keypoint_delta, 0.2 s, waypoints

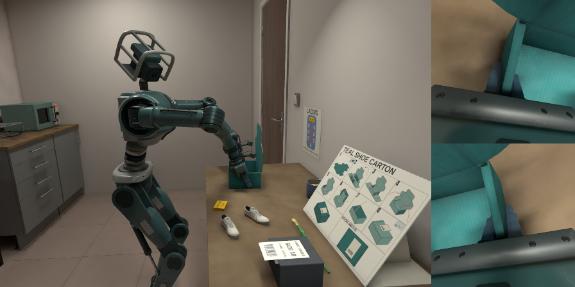R 148 484 1233, 42 91 0, -5 2 -100, 13. L 159 485 1440, 40 92 -2, -4 0 -100, 11. Base. Camera 507, -1 22 98, 100 3 0

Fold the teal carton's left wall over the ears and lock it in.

R498511499503500499502499499 L500523499504498504503498495 B500500500
